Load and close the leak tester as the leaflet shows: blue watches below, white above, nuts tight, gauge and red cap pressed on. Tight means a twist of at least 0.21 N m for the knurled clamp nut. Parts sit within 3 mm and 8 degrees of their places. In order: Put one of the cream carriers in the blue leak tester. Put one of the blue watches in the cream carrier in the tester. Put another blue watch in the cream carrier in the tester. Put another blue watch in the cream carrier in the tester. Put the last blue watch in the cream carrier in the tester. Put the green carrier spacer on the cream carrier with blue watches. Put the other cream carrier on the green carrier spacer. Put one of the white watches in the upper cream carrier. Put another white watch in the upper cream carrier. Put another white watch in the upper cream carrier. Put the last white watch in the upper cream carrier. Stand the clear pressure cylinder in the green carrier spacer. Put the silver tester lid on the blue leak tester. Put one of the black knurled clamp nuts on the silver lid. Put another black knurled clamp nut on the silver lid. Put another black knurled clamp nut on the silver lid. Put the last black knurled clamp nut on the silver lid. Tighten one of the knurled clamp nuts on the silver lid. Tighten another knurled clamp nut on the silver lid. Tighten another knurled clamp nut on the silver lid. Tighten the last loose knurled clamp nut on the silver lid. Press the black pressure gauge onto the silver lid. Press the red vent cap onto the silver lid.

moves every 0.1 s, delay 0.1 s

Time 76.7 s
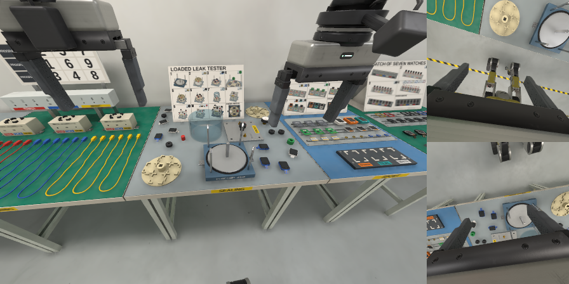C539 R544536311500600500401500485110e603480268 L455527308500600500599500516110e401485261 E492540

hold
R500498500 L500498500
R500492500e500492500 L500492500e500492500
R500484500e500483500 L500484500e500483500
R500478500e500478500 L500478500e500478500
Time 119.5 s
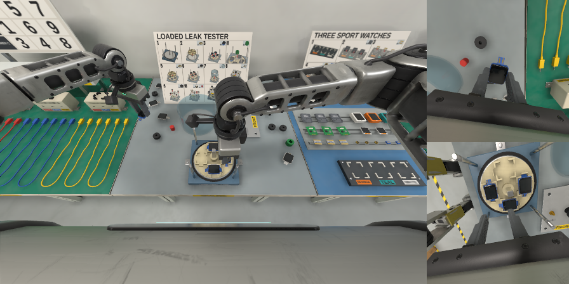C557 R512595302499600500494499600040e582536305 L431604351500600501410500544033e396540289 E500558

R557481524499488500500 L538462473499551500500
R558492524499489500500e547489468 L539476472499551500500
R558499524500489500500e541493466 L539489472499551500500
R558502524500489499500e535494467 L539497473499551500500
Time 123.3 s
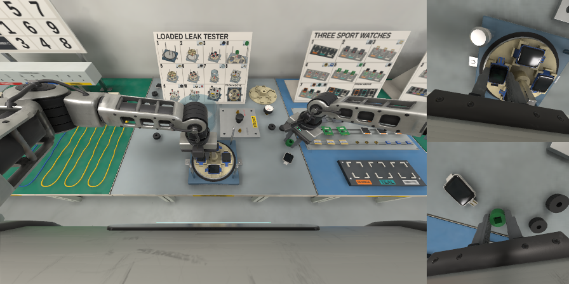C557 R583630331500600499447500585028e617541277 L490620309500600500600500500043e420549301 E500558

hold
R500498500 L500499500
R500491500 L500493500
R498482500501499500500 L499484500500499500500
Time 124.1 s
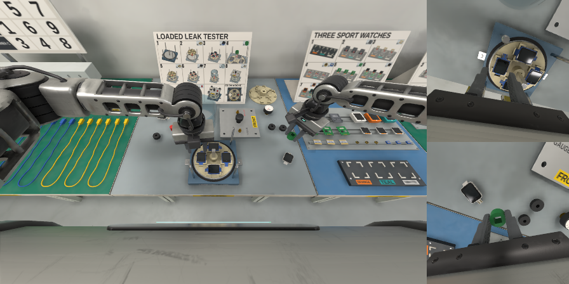C557 R576613329500600500440499580028e619536276 L486605310500600500599500516040e416543301 E500558

R440469484499479500500 L460457509500457500500
R438484483499478500500 L457468510499452500500
R438494484499478500500 L455482510499450500500
R437499484500478500500 L455493510500450500500
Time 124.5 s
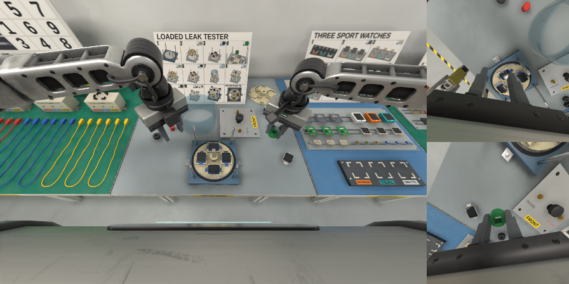C557 R550601322500600499418501557028e613532285 L468588314501600500567500574040e401535294 E500558

R437501483500478500500e459502534 L455498510500450500500
R438501483500478500500 L455500510499450500500
R438500484500478501500 L455501510499451500500e479494474
R440500484499478501500 L456501510500452501500
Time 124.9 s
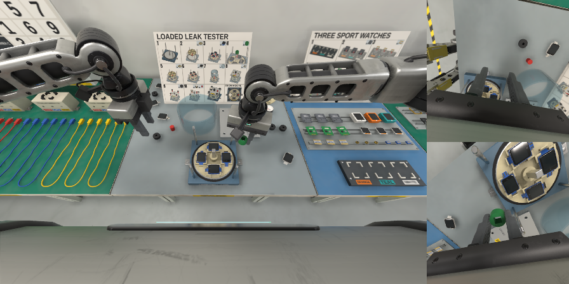C557 R522601315501600500403501526028e594533300 L448587318501600499497501600040e388533282 E500558

R450500487499482500500 L459500510500454501500
R462501490500486500500 L464500508500460500500
R478501494500492501500 L475500506500471500500
R491502498500497501500 L485499504500482500500
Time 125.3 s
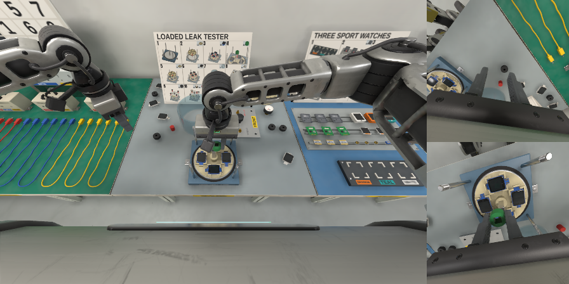C557 R503602309501600499400501501028e574535308 L431587322501600500438501578040e381532272 E500558

R498502500 L493500502500492501500
hold
L500500500500500500500
hold
hold
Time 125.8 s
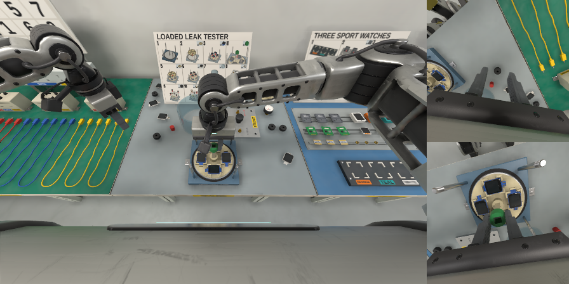C557 R501602309501600499400501500028e572536308 L429587323501600500429501570040e380531270 E500558

hold
R500502500
R500505500501500500500
R500507499
R500506499
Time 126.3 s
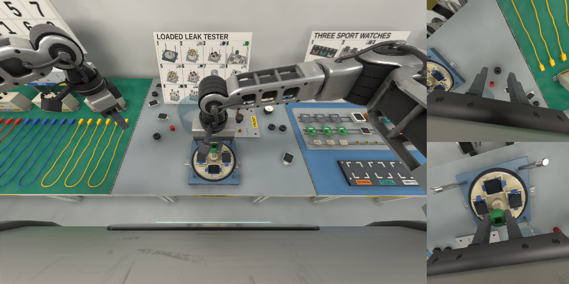C557 R501603309501600500400501500028e572536308 L429587323501600500429501571040e380531270 E500558

R500506500
R500506500
R500504500
hold
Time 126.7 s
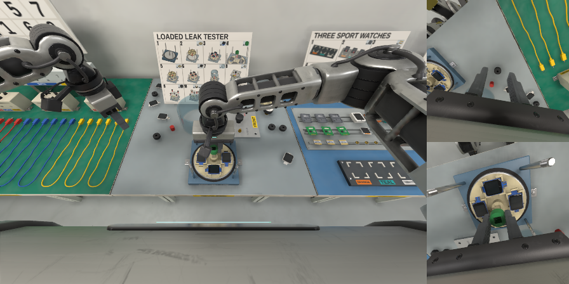C557 R501606309501600500400501500028e572538308 L429587323501600500429501571040e380531270 E500558

hold
R501504500
R501509500
R500516500
R500520500
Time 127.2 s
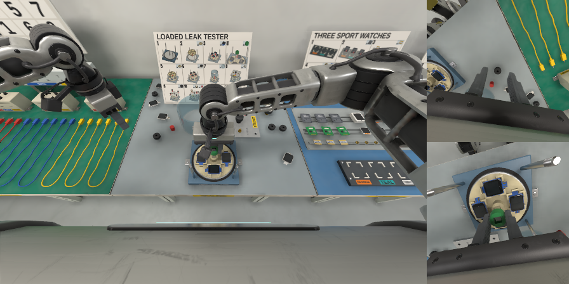C557 R502608309500600500400500500028e572539308 L429587323501600500429501571040e380531270 E500558

R500517500
R500511500
R500507500
R500503500
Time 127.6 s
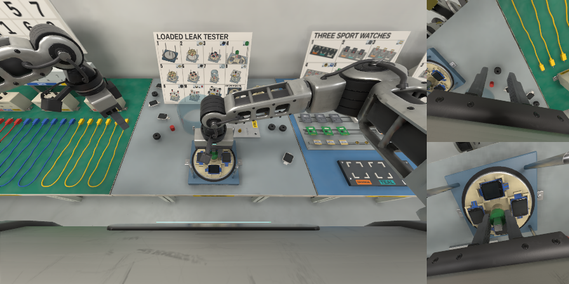C557 R502615309501600500400501500028e571543307 L429587323501600500429501571040e380531270 E500558

hold
hold
R500500500500500500511
hold
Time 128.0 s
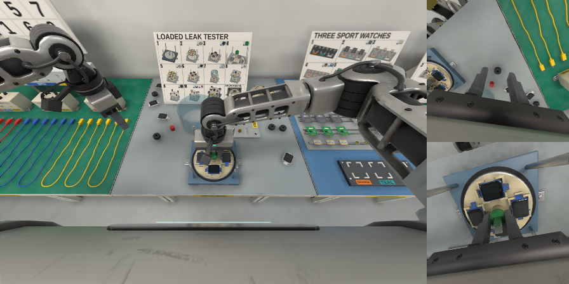C557 R501616309501600500400501500028e571543307 L429587323501600500429501571040e380531270 E500558

hold
hold
R500496500
R500490500
R500481500
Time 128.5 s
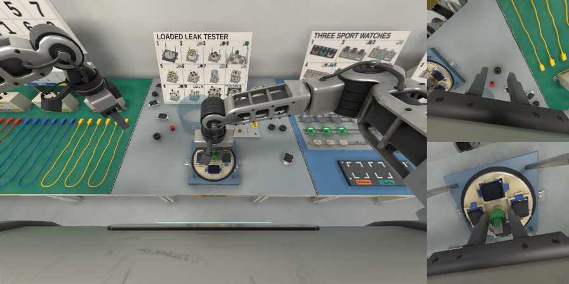C557 R501615309501600500400501500039e571543307 L429587323501600500429501571040e380531270 E500558

R500471500
R500469500
R500477500
R500487500
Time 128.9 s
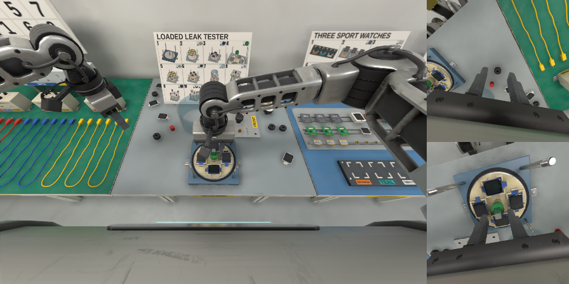C557 R502604309500600500400500500039e572537308 L429587323501600500429501571040e380531270 E500558

R500495500
hold
hold
B504500500
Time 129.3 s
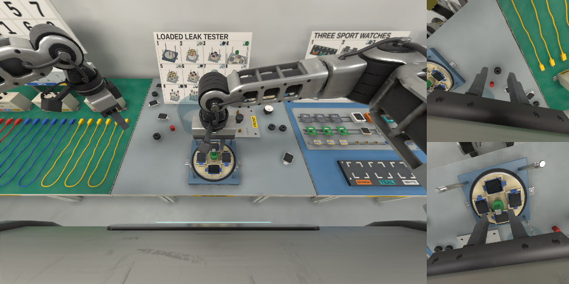C557 R502601309501600500400501500039e573535308 L429587323501600500429501571040e380531270 E500558

B516500500
B532500500
B545500500
L500502502 B549500500
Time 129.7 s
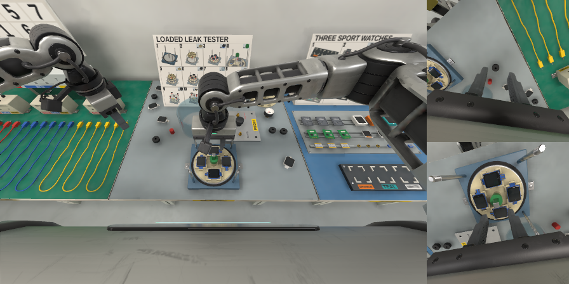C557 R502601309501600500400501500039e573535309 L429587323501600500429500571040e380531270 E500558

B544500499
B532500499
B515500500
hold
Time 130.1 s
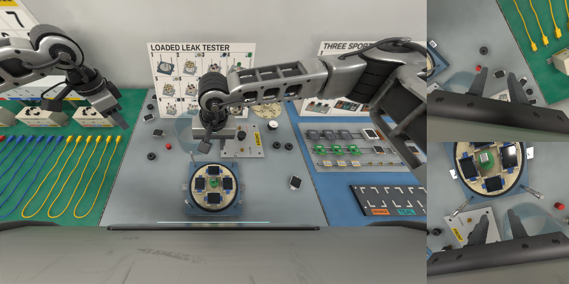C557 R502601309501600499400501500039e573535307 L429587323501600499429501571040e380531269 E500558

hold
hold
hold
hold
